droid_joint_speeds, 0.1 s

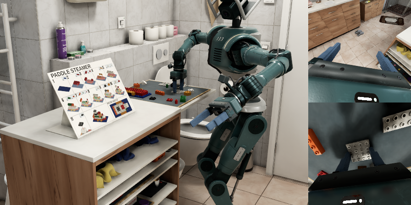R joints 82 76 -106 137 -109 76 -72, 284 -275 902, 0 0 -100, -70 -71 0, 57. L joints 69 104 -82 56 -33 32 109, 355 837 1098, 82 33 -47, 23 -94 -25, 110. Torso joints 435. Base. Camera 570 1891 1506, -6 -95 -30, -100 6 0

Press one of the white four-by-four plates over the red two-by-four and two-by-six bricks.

[0.10, 0.05, 0.09, 0.07, 0.15, 0.12, -0.02, 0.57, 0.00, 0.00, -0.01, 0.00, 0.01, 0.00, -0.01, 0.00, 0.001, 0.000, 0.000, 0.00]
